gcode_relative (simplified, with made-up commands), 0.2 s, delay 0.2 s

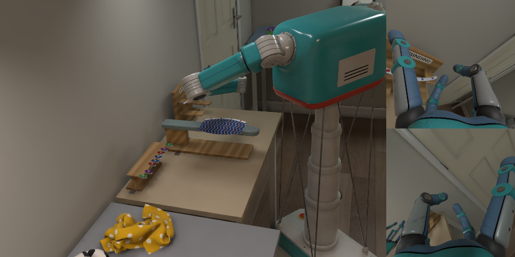R 523 -161 246, 94 34 -9, -9 -3 -100, 18, tips 0 -16 123, 96 0 108, 0 16 123, -92 0 112. L 520 266 256, 98 17 1, 0 -1 100, 18, tips 0 16 123, 94 0 111, 0 -16 123, -94 0 111. Base. Camera -1120 1215 988, 78 -40 -48, -50 -86 -10

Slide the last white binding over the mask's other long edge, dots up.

T1 G91 G1 X0.0 Y0.0 Z0.0 A0.0 B0.0 C0.0 S18.8
T2 G91 G1 X1.6 Y-1.1 Z-21.4 A0.1 B0.0 C6.5 S19.0
